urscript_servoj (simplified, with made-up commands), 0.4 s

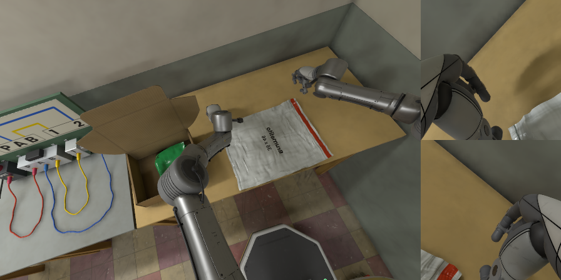R joints 67 46 -76 66 60 -43 42, 853 -303 891, 1 0 -100, 100 7 1, 23, tips 15 23 122, 17 78 123, 7 47 80, -11 43 71. L joints 87 30 -122 69 46 -37 95, 842 141 852, 10 16 -98, -99 4 -10, 24, tips 15 -22 123, 17 -78 123, 6 -47 80, -11 -43 72. Torso joints 738. Base. Camera 339 206 1693, 43 -1 -90, -28 -95 -12
right: servoj([1.1703, 0.8048, -1.3232, 1.1459, 1.0412, -0.7565, 0.7403])
right: rq_move(198)
right: set_thumb([0.015, 0.023, 0.122])
right: set_index([0.017, 0.078, 0.123])
right: set_middle([0.007, 0.047, 0.080])
right: set_ring([-0.011, 0.043, 0.071])
left: servoj([1.5209, 0.5188, -2.1298, 1.2061, 0.8028, -0.6525, 1.6527])
left: rq_move(196)
left: set_thumb([0.015, -0.022, 0.123])
left: set_index([0.017, -0.078, 0.123])
left: set_middle([0.006, -0.047, 0.080])
left: set_ring([-0.011, -0.043, 0.072])
set_torso([0.738])
set_base([0.000, 0.000, 0.0000])

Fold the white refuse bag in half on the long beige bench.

right: servoj([1.1739, 0.8045, -1.3304, 1.1439, 1.0453, -0.7533, 0.7418])
right: set_index([0.017, 0.079, 0.123])
right: set_middle([0.007, 0.048, 0.080])
left: servoj([1.6216, 0.5226, -2.1568, 1.2738, 1.0256, -0.6641, 1.5274])
left: rq_move(199)
left: set_thumb([0.015, -0.023, 0.122])
left: set_index([0.016, -0.079, 0.123])
set_base([0.000, 0.000, 0.0003])
